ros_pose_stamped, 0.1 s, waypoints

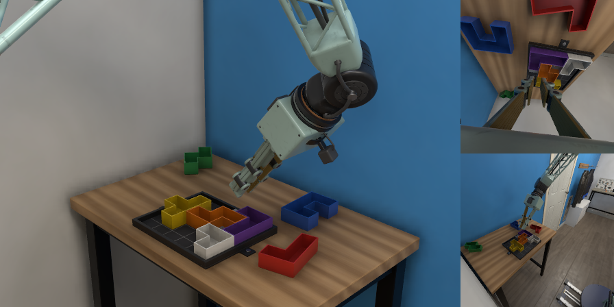R 895 248 108, -3 64 -77, -100 -4 1, 19. Camera 127 -513 607, 64 67 -37, 72 -69 0
pose: {position: {x: 0.8949, y: 0.2481, z: 0.1076}, orientation: {x: -0.675, y: 0.655, z: 0.248, w: 0.231}}
gripper: {position: 0.0190}

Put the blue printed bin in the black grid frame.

pose: {position: {x: 0.9626, y: 0.1994, z: 0.0960}, orientation: {x: -0.667, y: 0.664, z: 0.242, w: 0.235}}
gripper: {position: 0.0200}
